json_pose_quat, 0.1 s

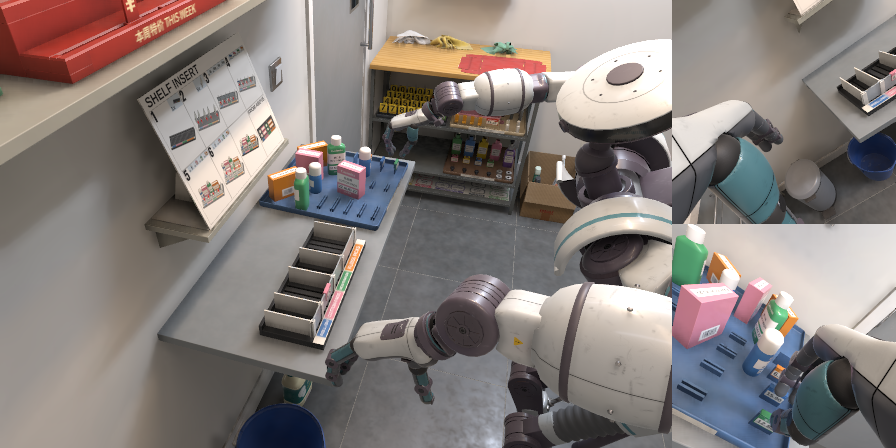R 656 -544 91, 14 0 -99, 99 -2 14, 17, tips 21 39 153, 30 77 155, 6 76 154. L 438 506 262, 0 0 -100, -100 0 0, 119, tips 22 14 152, 30 -130 154, 6 -130 154. Base. Camera 342 1014 972, 26 -75 -61, -95 -33 0
{"right": {"position": [0.656, -0.544, 0.091], "rotation": [0.050, 0.713, 0.698, 0.049], "gripper": 0.017, "thumb": [0.021, 0.039, 0.153], "index": [0.030, 0.077, 0.155], "middle": [0.006, 0.076, 0.154]}, "left": {"position": [0.438, 0.506, 0.262], "rotation": [0.001, 0.707, -0.707, 0.000], "gripper": 0.119, "thumb": [0.022, 0.014, 0.152], "index": [0.030, -0.130, 0.154], "middle": [0.006, -0.130, 0.154]}, "base": [0.000, 0.000, 0.000]}

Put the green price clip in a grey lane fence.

{"right": {"position": [0.656, -0.544, 0.082], "gripper": 0.016}}
